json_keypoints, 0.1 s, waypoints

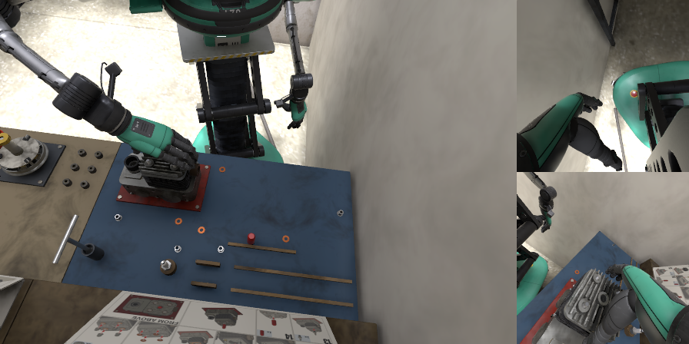R 384 -217 944, -1 1 -100, 31 95 0, 96, tips 15 -22 118, 21 115 118, 4 117 120, -12 117 116, -29 114 95. L 73 212 636, -60 -27 -76, -63 -43 65, 96, tips 15 12 123, 21 -106 124, 4 -106 125, -13 -107 122, -28 -104 102. Base. Camera 779 -118 1522, -46 16 -87, 23 97 6
{"right": {"points": [385.5, -217.6, 1064.4, 366.0, -271.7, 944.1, 402.1, -161.5, 944.6], "thumb": [14.6, -21.8, 117.8], "index": [21.0, 115.4, 118.4], "middle": [4.4, 116.6, 119.7], "ring": [-12.4, 116.5, 115.6], "little": [-28.6, 113.7, 95.5]}, "left": {"points": [144.8, 244.7, 726.5, 37.0, 187.3, 673.1, 109.8, 237.6, 598.1], "thumb": [15.1, 12.0, 123.1], "index": [21.1, -105.7, 124.2], "middle": [4.0, -106.2, 125.3], "ring": [-12.6, -106.9, 121.5], "little": [-28.1, -104.4, 102.2]}, "base": [0.0, 0.0, 0.000]}

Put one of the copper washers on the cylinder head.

{"right": {"points": [385.4, -217.5, 1066.4, 366.1, -271.7, 946.2, 402.1, -161.4, 946.6], "thumb": [15.5, -22.7, 117.8], "index": [21.0, 116.5, 118.0], "middle": [4.5, 117.2, 119.1], "ring": [-12.4, 116.6, 115.6], "little": [-28.7, 113.8, 95.5]}, "left": {"points": [144.3, 244.8, 726.3, 36.6, 188.0, 672.0, 110.2, 238.1, 597.6]}, "base": [-0.1, 0.1, -0.001]}
